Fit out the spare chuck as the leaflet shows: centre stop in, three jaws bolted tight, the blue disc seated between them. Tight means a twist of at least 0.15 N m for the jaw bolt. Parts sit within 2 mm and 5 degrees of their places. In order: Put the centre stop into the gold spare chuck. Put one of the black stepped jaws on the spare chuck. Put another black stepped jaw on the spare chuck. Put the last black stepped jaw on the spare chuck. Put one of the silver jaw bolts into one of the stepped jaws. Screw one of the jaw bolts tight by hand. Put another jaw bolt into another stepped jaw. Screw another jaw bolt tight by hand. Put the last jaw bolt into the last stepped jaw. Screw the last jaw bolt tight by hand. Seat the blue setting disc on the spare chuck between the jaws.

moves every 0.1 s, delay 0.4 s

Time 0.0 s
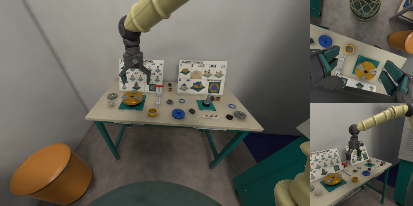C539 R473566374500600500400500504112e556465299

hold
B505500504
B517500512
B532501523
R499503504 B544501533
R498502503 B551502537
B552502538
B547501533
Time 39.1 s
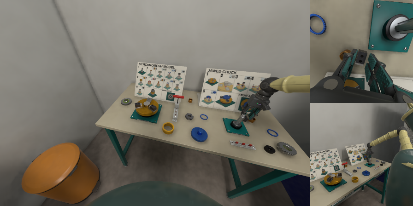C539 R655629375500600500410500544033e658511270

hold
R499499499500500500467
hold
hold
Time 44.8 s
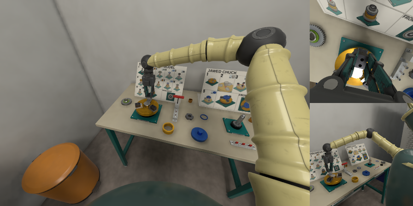C539 R486609410500600500597500475026e583519346

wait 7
R499501499
R498503499
R498504499
R499503500
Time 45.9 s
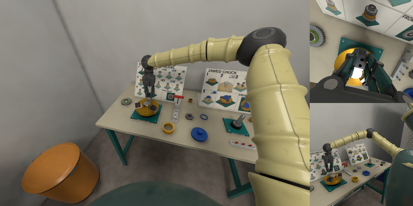C539 R487609411500600500597500474026e583519346

R500504500
R500505499
R500506499
R499506500
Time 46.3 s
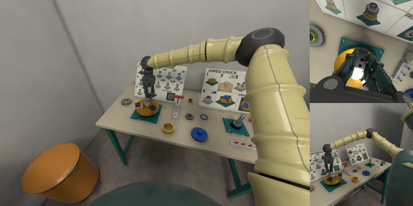C539 R486611410500600500597500474026e583519346

R499505500
R499507500501500500500
R500509500
R500511500
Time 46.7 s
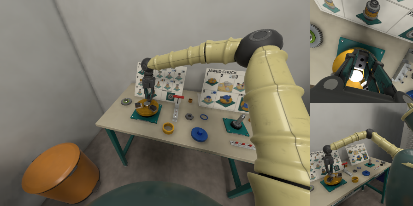C539 R486614410500600500597500474026e582520346

hold
hold
R500505500
R500498500
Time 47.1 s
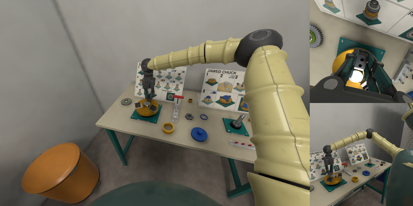C539 R486614411500600501597501474026e582520347

R500492500e501499499
R499487500
R499490499
hold
R500500500
hold
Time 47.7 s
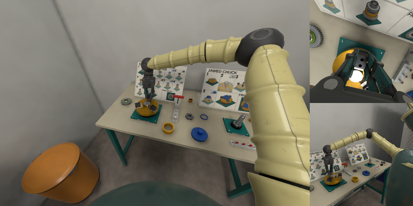C539 R486612410500600500597500475026e583520346

hold
hold
hold
hold
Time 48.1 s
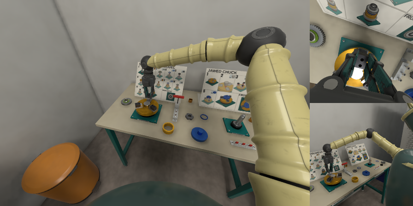C539 R486610410500600501597500475026e583519346

hold
R500501500
R500503500
R500505500
R500506500
R500506500500499500500
R500506500
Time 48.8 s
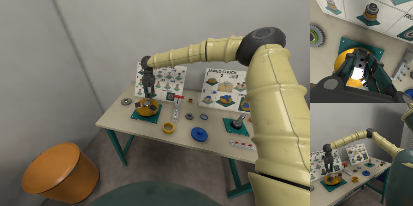C539 R486611410500600500597500474026e583519346

R500505500
R500505499
R500505499
R500504499
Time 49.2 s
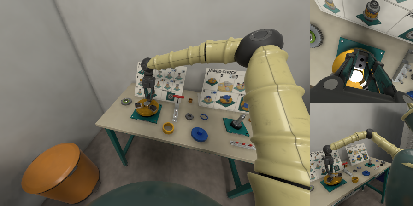C539 R486614411500600500597500475026e582520346

R500503499
hold
hold
R500502499500500499514
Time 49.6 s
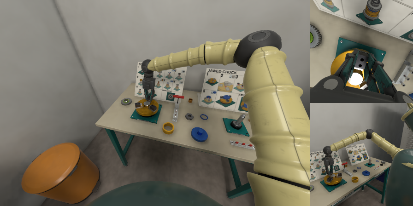C539 R486616411500600501597501475026e582521347

R500501499
R499499500
hold
R500498500
hold
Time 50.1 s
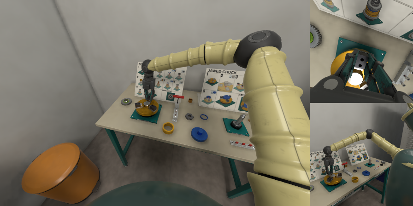C539 R486616411500600501597500475032e582521347

hold
hold
R500487500
R501475499500503500486e504491495
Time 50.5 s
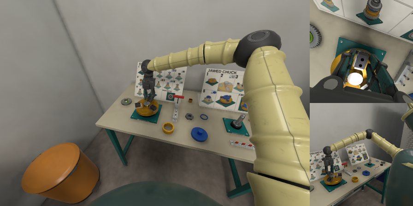C539 R486616411500600501597500475040e582521347

R506472495500514500500
R511479491500527501500
R515487489500534501500
R517493488499536500500e509480485
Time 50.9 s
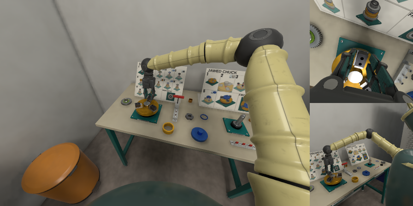C539 R487612410500600501597500475040e582520346

R517497488499536500500e508482486
R517499488500537500500e507482485
R519500487500537500500e507481484
R521500486500537500500e507480483
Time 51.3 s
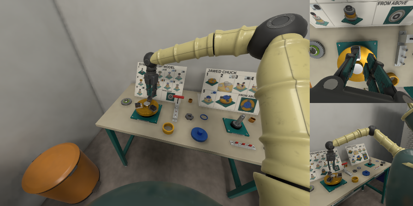C539 R492604407499600501579501438026e585512341

R522501484499537500500e507479482
R523502483499536500500e506479481
R524503483500536500500e506479480
R524503483500537499500e504480479
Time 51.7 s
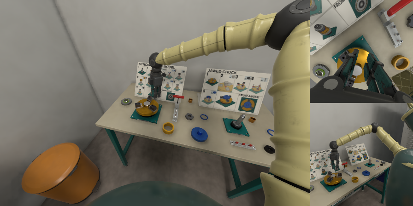C539 R500604401499600501534501406026e589503334

R523503484500537499500
R522503485499537500500
R520503485499537500500
R519504486500536500500e494481483
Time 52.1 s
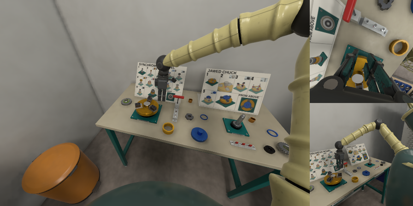C539 R510606394500600501479500402026e592494326

R517505487500536500500e491482484
R516505488500537500500e487482485
R516506489500537499500e484483486
R516508489500536500500e482484487
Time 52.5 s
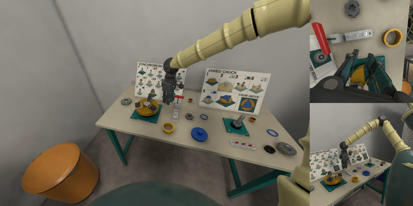C539 R519607387500600500430500428026e591485317

R518515487500536500500e480487490
R519520487499535500500
R512520491499527500500
R504517496500517499500
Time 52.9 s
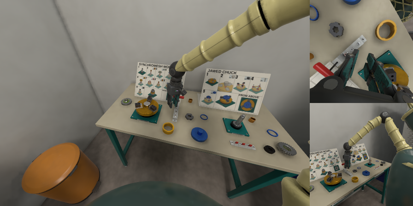C539 R527610382500600501403500476026e587477310

R501509499500509499500
R500503500
hold
hold
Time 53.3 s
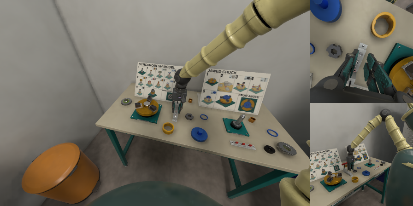C539 R533618378499600500402500522026e578473307

R499499500
hold
R499499500
hold
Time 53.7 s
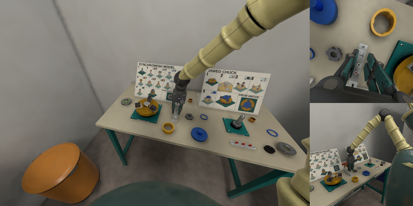C539 R533620378500600500404500527026e575473309

hold
R499500499
hold
hold
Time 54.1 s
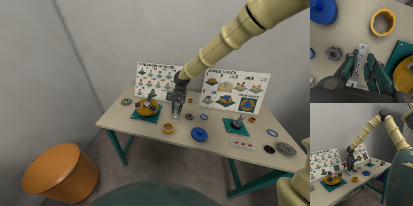C539 R533620378500600500404500526026e575473308

hold
hold
R500499500
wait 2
R501510500
R502519499500499500500
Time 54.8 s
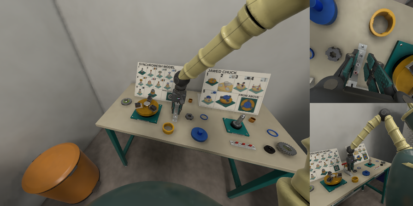C539 R533620378500600500404500526026e575473308

R501520499
R500514500
R499507499
R500502500
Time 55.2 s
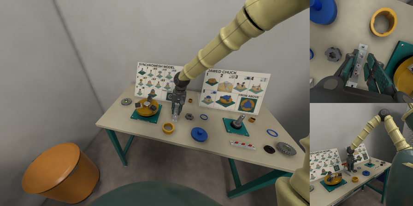C539 R533622378500600500403500526026e574474310

R500500500
R500500500500500500474
hold
hold
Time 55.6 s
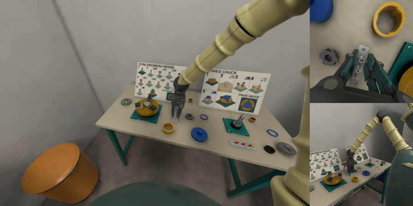C539 R533628378500600500403500525026e573476313

hold
hold
hold
hold
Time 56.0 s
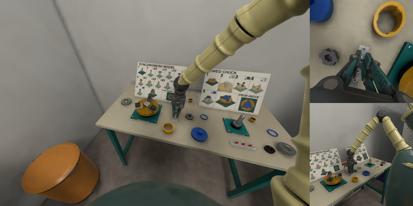C539 R533628378500600500403500525006e573476313

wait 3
R500500500
hold
hold
R500487500e509495492
R500475500500498500500
R499473499500487500500
R497479499500474500500
R493482501500467500500
R489482502500465500500e529509499
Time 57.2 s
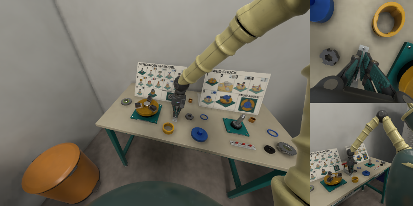C539 R534626378500600500403500525006e574476312

R487483502500464500500
R487485501500464500500
R488488501500464500500
R488491501499464500500e521515509
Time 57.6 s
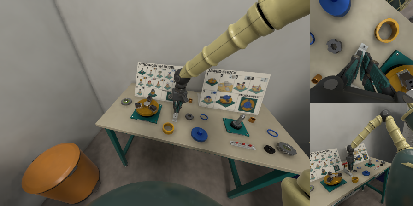C539 R532616378500600500400500493006e583475307

R488492501499464500500e521517510
R488491502500464500500e517516509
R486491501500464500500e514515509
R484490501500464500500
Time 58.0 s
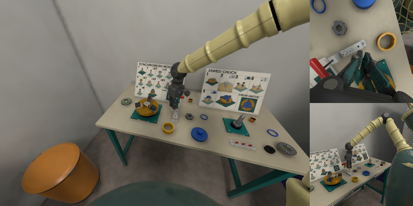C539 R527609378500600501419500442006e593479308

R484491501500464500500
R484491501500464501500
R483491502500464501500e507516512
R482491502500464500500e505516514
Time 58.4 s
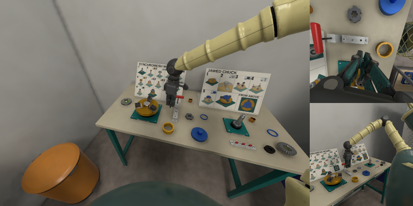C539 R521605379500600500461500408006e601486313

R483493502500464500500e503515513
R484493501500464500500e502514512
R485493501500464500500e501514512
R486495501500464500500e501514512
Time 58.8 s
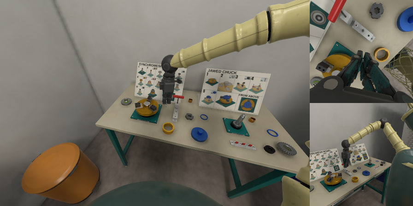C539 R514601380500600500515500401006e604492317

R486497501500464500500e501515512
R487497501500464500500e500515512
R488497501500464500500e501515511
R489498501500464500500e500515511
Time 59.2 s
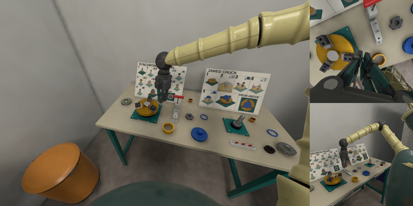C539 R507597380500600500565500424006e605498323

R488500501500464500500e498515512
R486502501500464500500e496515513
R487506501500464500500e496516513
R490510501500465500500e498518513
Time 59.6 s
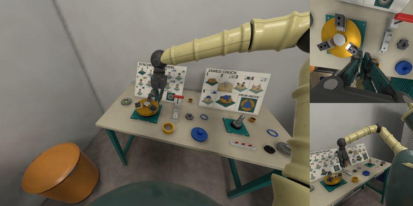C539 R502596381500600500595500469006e605504328

R494512501500473500500
R498512500500483500500
R499507499500492501500
R500502499
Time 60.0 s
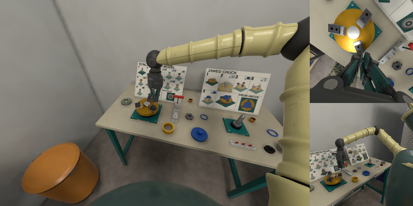C539 R497597381500600500597500523006e603511333

R500500500500499500500
hold
hold
hold
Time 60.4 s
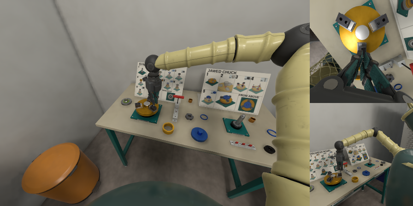C539 R495602381500600500587500550006e604516336

hold
hold
hold
hold
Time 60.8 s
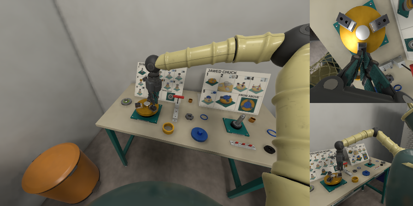C539 R495602382500600500586500550006e604516336

R500502500
R500505501
R500506501
R500504500
R500503500
R500504500
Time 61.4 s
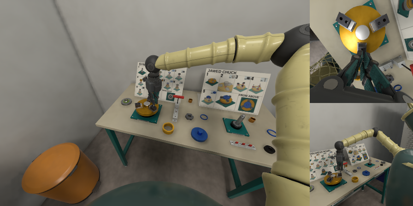C539 R495602382500600500586500550006e604516336

R500504500
R500504500
hold
hold
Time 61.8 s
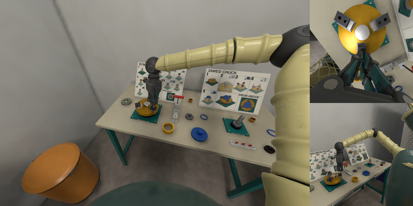C539 R495604382500600500586500550006e603517337

hold
R500506499
R500511499
R500513500e500507504
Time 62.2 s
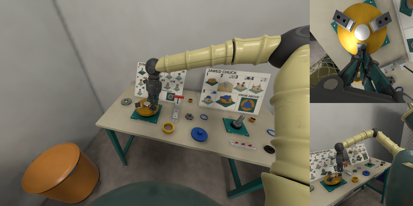C539 R495606382500600500586500550006e603518337

R500511500e500507504
R500506500e500504502
hold
hold
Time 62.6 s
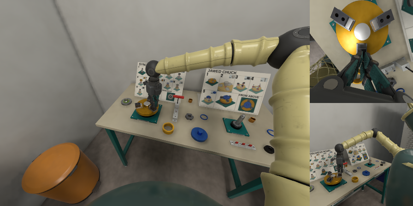C539 R495609382500600500586500550006e603518338

hold
R500503500500522500500
R500503500500544500500e492484495
R500503500500553500500
R500503500500553500500e488480493
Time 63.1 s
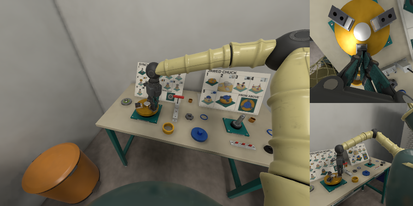C539 R495610382500600500586500550006e603520339

R500502500500554499500e487480493
R500502500500555499500
R500502500500556500500e483476490
R500502500500556500500
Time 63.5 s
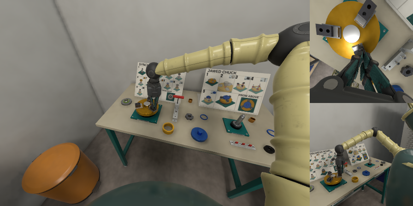C539 R495611382499600500600501501006e600514337

R500502500500555500500e479475489
R500502500500555500500
R500502500500556500500e475474487
R500502500500556500500
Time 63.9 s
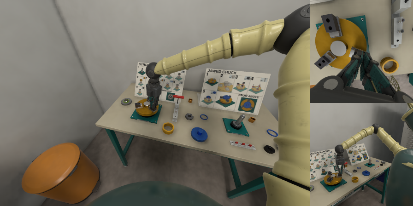C539 R495611382499600500569501428006e595505333

R500502500500555500500e470475486
R500502500500555500500
R500501500500555500500
R500501500500556500500e462477483
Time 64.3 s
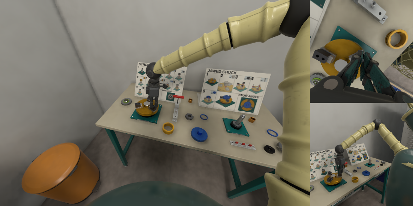C539 R495611382499600500493500400006e585493328

R500501500500556500500
R500501500500555500500
R500501500500555499500
R500501500499555499500e456486482
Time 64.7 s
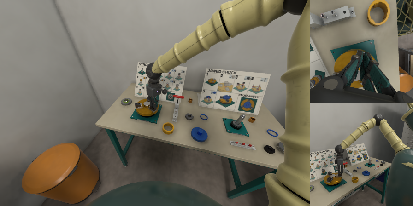C539 R495611382499600500422500438006e572482321

R500500500500555500500
R500500500500555500500
R499500500500555499500e454494482
R499500500500554499500
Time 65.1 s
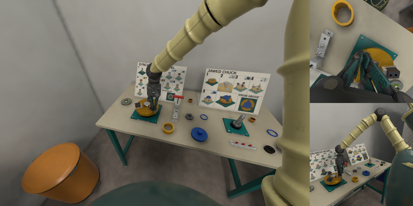C539 R495611382499600501401499517006e554474313

R499500500500552500500
R499500500500550500500e463500486
R499500500500548500500e483500494
R500500500500547500500e494500498
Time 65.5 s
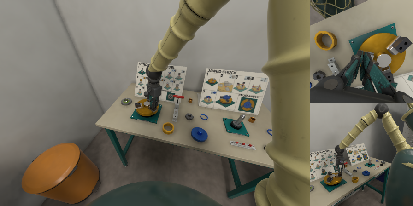C539 R495611382499600500446500584006e536470305

R500500500500547500500e499500500
R499500500500548500500e500500500
R499500500500546500500e498500499
R499500500500529500500
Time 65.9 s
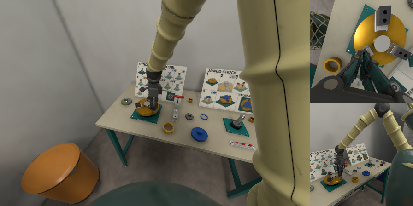C539 R496611382500600500519500598006e522469300

R499500500500511500500
hold
hold
R500500500500499500515
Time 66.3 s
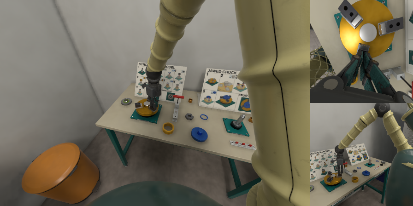C539 R495611382500600500579500562006e521469300

hold
hold
hold
R500500500500490500500
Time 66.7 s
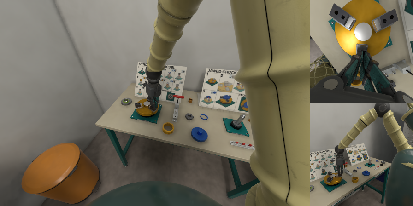C539 R495611382500600500584500553006e519470299

R500500500500469500500e528499511
R500500500500453500500
R501500500500447500500e545502518
R500500499500447500500
